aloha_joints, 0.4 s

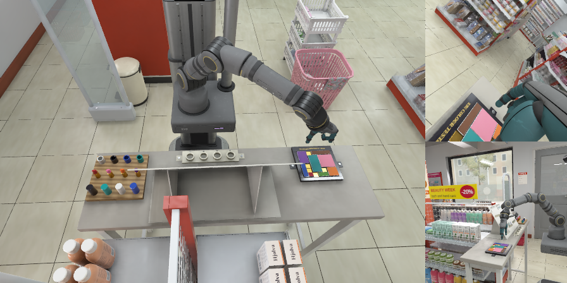R joints -30 35 22 69 16 52 -51, 391 444 960, -1 0 -100, 0 100 0, 45, tips 12 0 104, 12 79 105, 5 36 61. Torso joints 456. Base. Camera 876 55 1631, -59 3 -81, 3 100 1
[-0.526, 0.603, 0.389, 1.200, 0.280, 0.914, -0.887, 0.56, 0.012, 0.000, 0.104, 0.012, 0.079, 0.105, 0.005, 0.036, 0.061, 0.456, 0.000, 0.000, 0.000]

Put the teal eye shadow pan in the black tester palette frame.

[-0.561, 0.448, 0.405, 1.307, 0.274, 0.928, -0.802, 0.56, 0.012, 0.000, 0.104, 0.012, 0.079, 0.105, 0.005, 0.036, 0.062, 0.456, 0.000, 0.000, 0.000]
